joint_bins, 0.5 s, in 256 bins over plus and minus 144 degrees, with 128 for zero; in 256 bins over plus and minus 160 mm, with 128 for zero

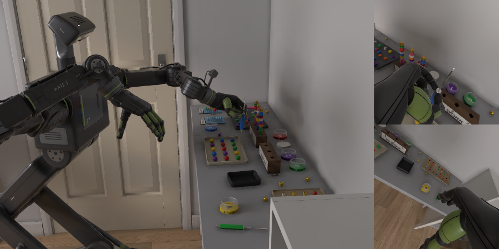R joints 144 76 -111 125 94 -80 41, 391 -288 244, 0 0 -100, 99 16 0, 96, tips 15 -12 123, 21 106 124, 4 106 125, -13 107 122, -28 104 102. L joints 88 34 -86 101 29 -89 150, 635 145 163, 71 -32 -63, -41 -91 0, 3, tips 18 -33 107, 19 -58 108, 6 -45 63, -10 -43 57, -22 -41 52. Torso joints 312. Base. Camera 794 -1315 660, -24 91 -34, 97 24 -4

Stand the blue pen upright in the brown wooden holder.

128 128 128 128 128 128 128 255 128 128 128 128 128 128 128 128 128 128 128 128 128 128 128 123 118 129 114 119 128 133 0 128 128 128 128 128 128 128 128 128 128 128 128 128 128 128 128 128 128 128
